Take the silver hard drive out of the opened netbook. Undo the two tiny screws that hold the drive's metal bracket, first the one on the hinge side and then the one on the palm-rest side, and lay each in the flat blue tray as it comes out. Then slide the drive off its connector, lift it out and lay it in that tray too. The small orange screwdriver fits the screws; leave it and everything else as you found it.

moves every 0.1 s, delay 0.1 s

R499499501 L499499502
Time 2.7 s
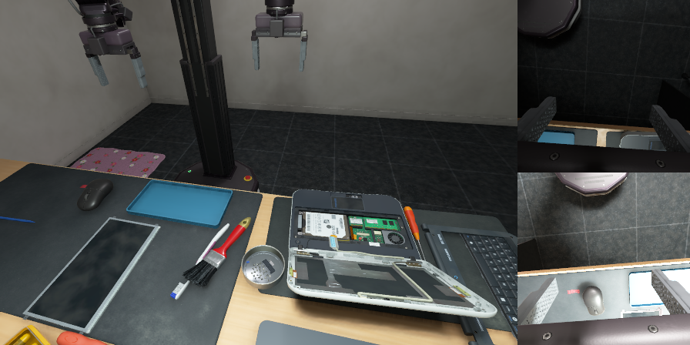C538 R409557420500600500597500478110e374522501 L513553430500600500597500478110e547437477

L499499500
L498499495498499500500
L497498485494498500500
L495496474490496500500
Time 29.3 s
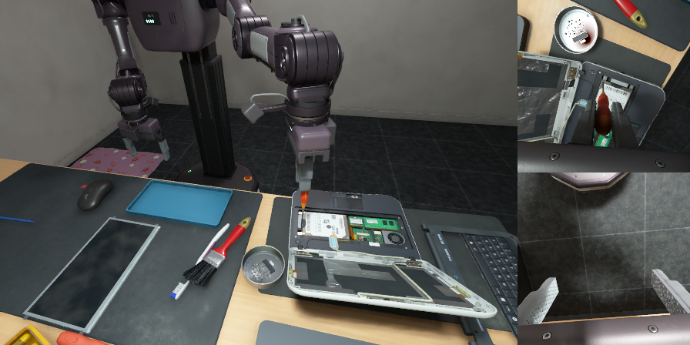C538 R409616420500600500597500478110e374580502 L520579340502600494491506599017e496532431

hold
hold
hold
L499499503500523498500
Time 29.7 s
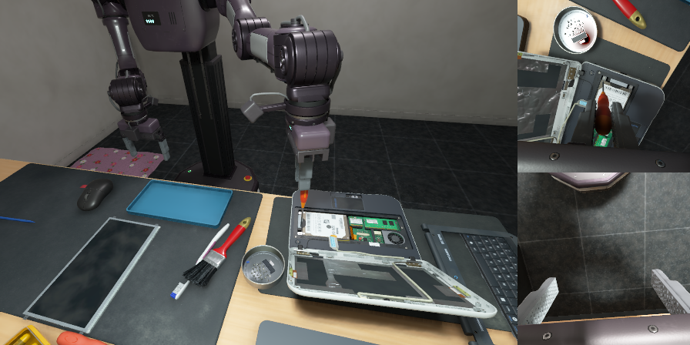C538 R409616420500600500597500478110e374580502 L520578340501600494491506599017e496533431

L499500503500545497500
L500501503501552497500
L500500503501552497500e510478497
L499499503501553497500
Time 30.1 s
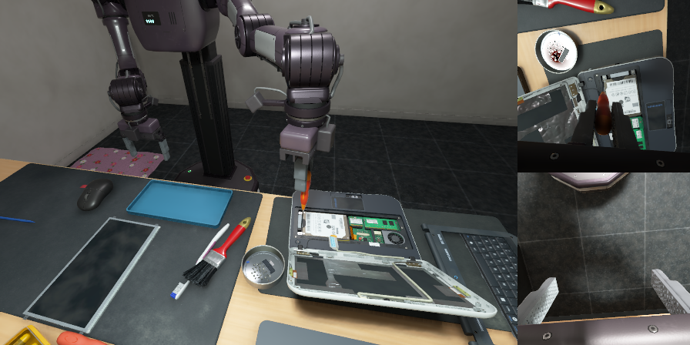C538 R409616420500600500597500478110e374580502 L520579340502600494552504585017e498531431

L499500503501553497500
L499500503501552497500e503485498
L499499503501552496500e500495499
L499500503501552496500e499497499
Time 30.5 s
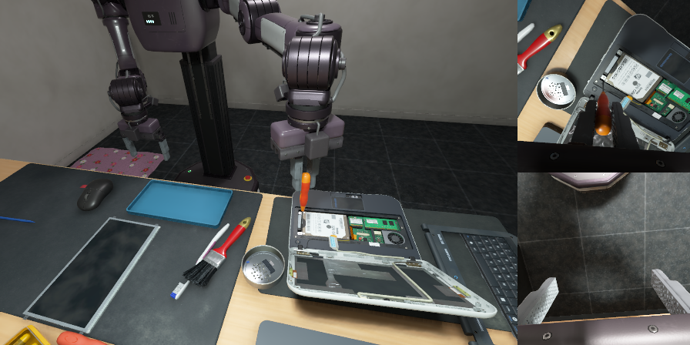C538 R409616420500600500597500478110e374581501 L520580340501600494598500521017e501523430

L498500503501553496500e499499500
L498500502501553497500e498502501
L498500502501553497500
L498500502500553496500e499498499
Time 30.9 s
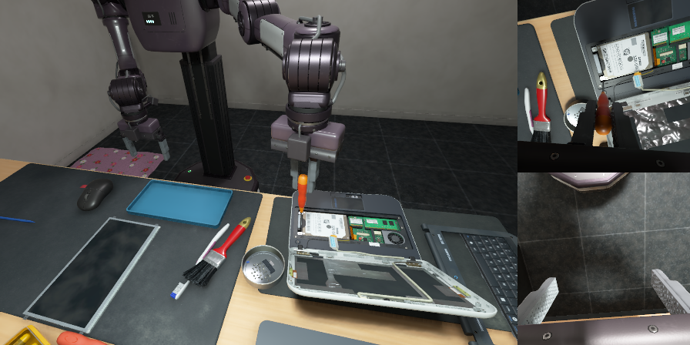C538 R409616420500600500597500478110e374581501 L520581340501600494583496444017e501523430

L498500503500553496500e498503499
L497501504501553496500e498503500
L497500503501553496500e498500499
L497500503501553496500e498500499
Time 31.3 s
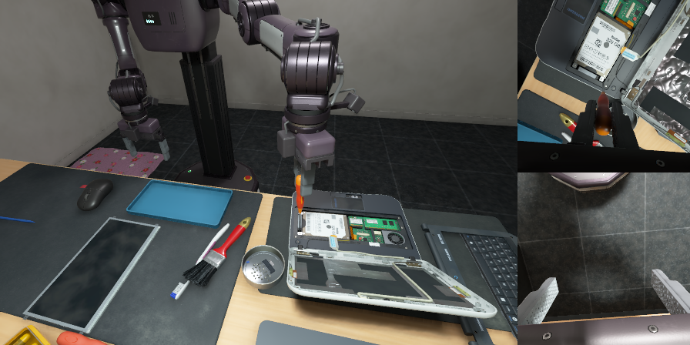C538 R409616420500600500597500478110e374581501 L520582340502600493516493402017e501524430

L498500503501553497500e499499500
L498499503501553497500e499496499
L497498504501549497500e499499500
L498498504500530498500e499502500
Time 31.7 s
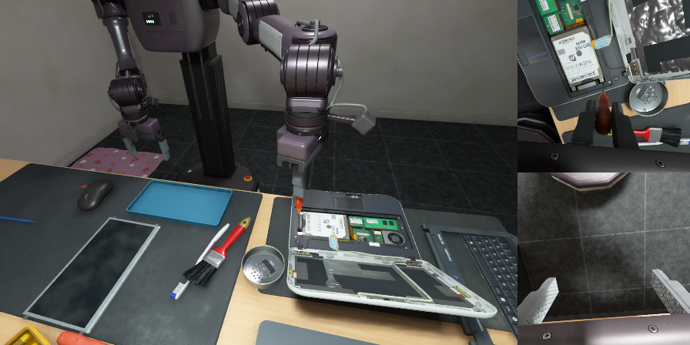C538 R409616420500600500597500478110e374581501 L520582339502600494441496420017e500523430

L498499504500511499500
hold
hold
hold
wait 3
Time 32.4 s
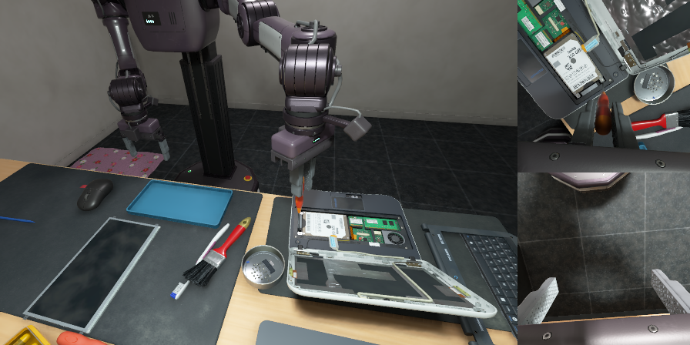C538 R409616420500600500597500478110e374581502 L519582340502600494427497432017e500524430

hold
L499499504
L500500505
L500501505
L499502504
L498501503
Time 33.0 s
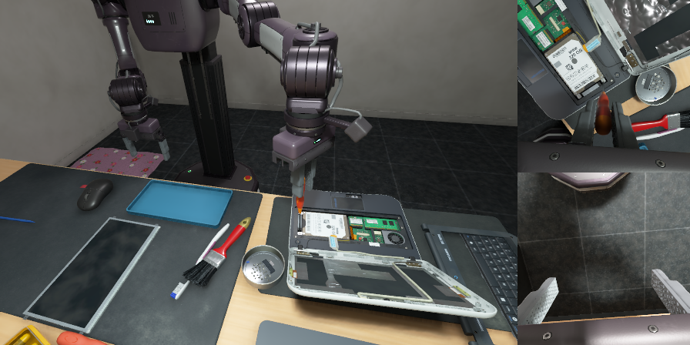C538 R409616420500600500597500478110e374581502 L520583340502600494427497432017e501525431

L498501503
hold
hold
hold
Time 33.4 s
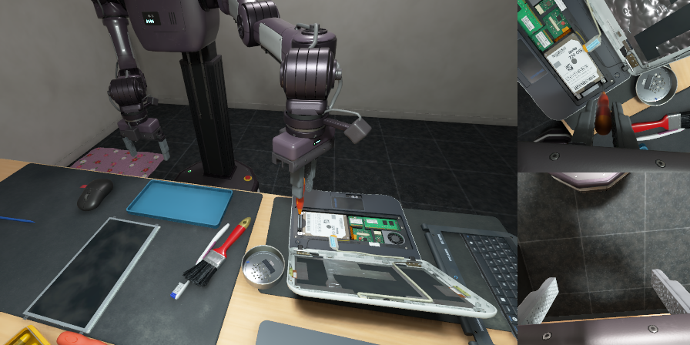C538 R409616420500600500597500478110e374581501 L520584340502600494427497432017e500525430

hold
hold
L499500503499496500500
L499500503499475502500
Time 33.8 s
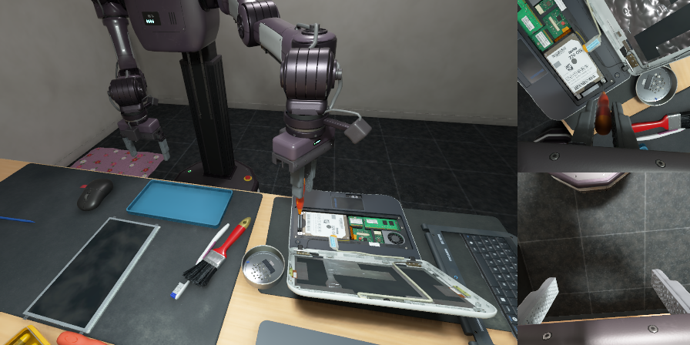C538 R409616420500600500597500478110e374581501 L520584340502600494428497431017e500525430

L499500503499453503500
L498500503499443503500
L498500503498441504500
L498500503498441504500
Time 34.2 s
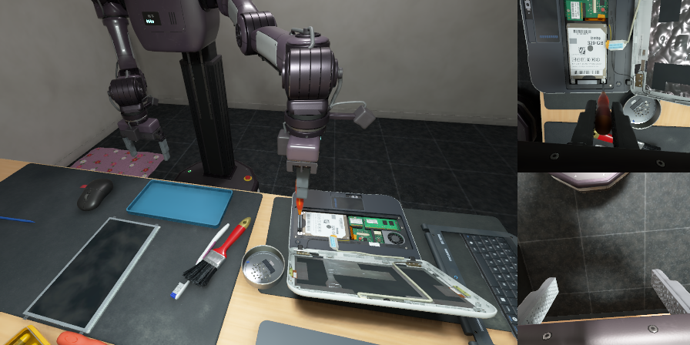C538 R409616420500600500597500478110e374581501 L520584340502600494488494401017e499530431

L499500503499441504500
L499500503499441504500
L499500503499441504500
L498500503499441503500
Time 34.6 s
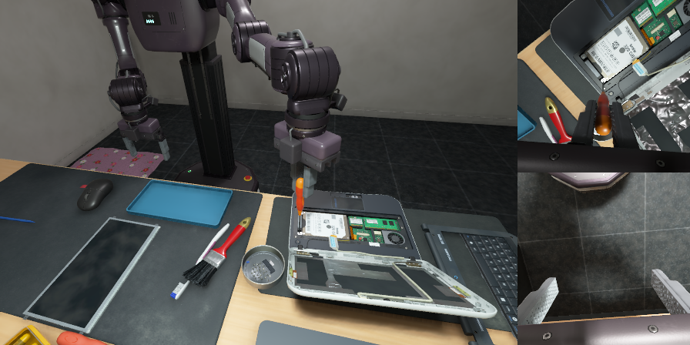C538 R409616420500600500597500478110e374581501 L520584340501600493570494429017e496535432

L498500502499442503500e491486493
L499500502499442504500
L499500503499441504500
L498500503499441504500
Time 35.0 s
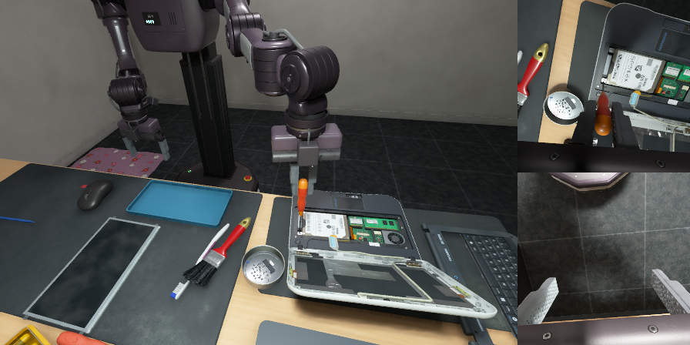C538 R409616420500600500597500478110e374581501 L520584340501600493599499511017e492531430

L498500503499442503500e498486496
L499500503499442504500e500494499
L499500503498442504500e499499500
L499500503499441504500e500498500
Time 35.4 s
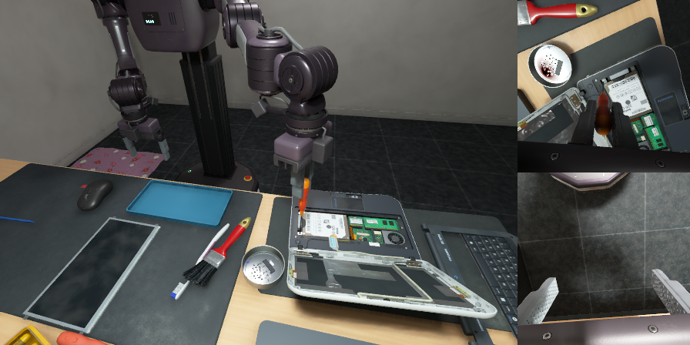C538 R409616420500600500597500478110e374581501 L520584340501600493554505584017e491525428

L499500503499441504500e500498500
L499500503499442504500e502500500
L499500503499442504500e501498500
L499500503499441504500e502496499
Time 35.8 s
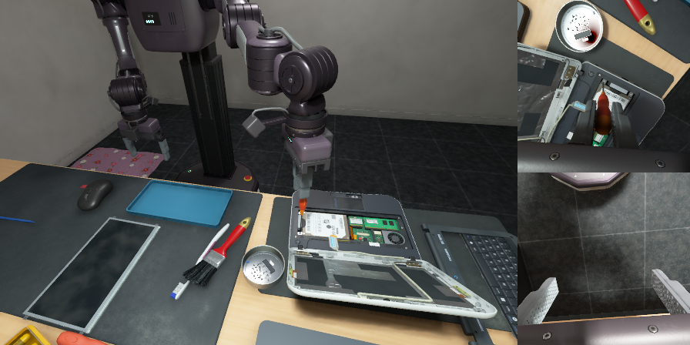C538 R409616420500600500597500478110e374581501 L519584340502600493468507594017e491525428

L499500503499445503500
L499496504500467502500
L499493504500493501500
L499492503500523498500e501510502
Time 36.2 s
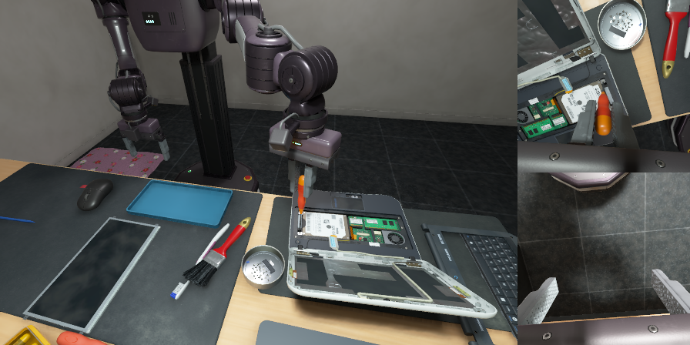C538 R409616420500600500597500478110e374581501 L519583340501600494418505557017e491522427

L498495504501547496500
L498497505501557496500
L500498504501558497500
L500499503501558497500
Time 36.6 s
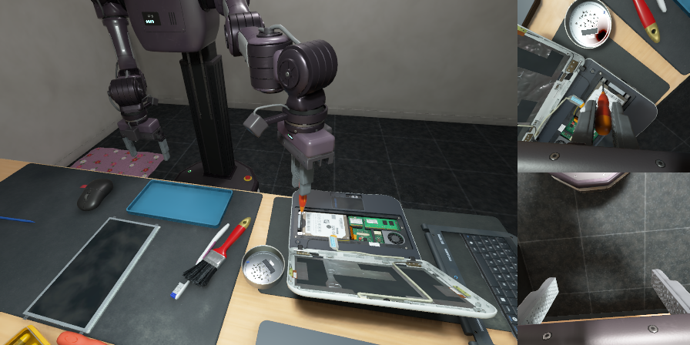C538 R409616420500600500597500478110e374581501 L519582340502600493474507596017e492530429

L499498503501559496500
L499498503501558496500
L499499503501558497500
L499498503501558497500
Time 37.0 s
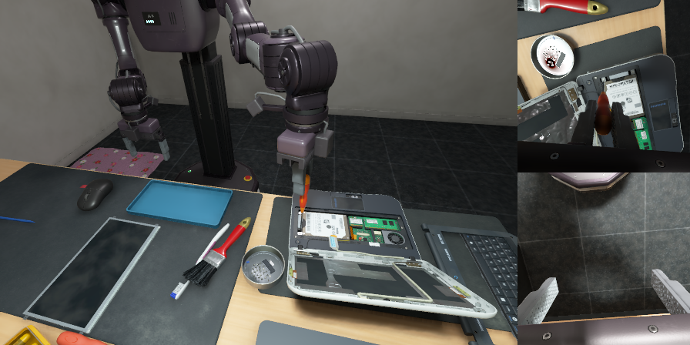C538 R409616420500600500597500478110e374581501 L520582340502600494559504580017e494535432

L499499503501558496500
L499499502501558496500
L499498502501558496500
L499497502501559497500
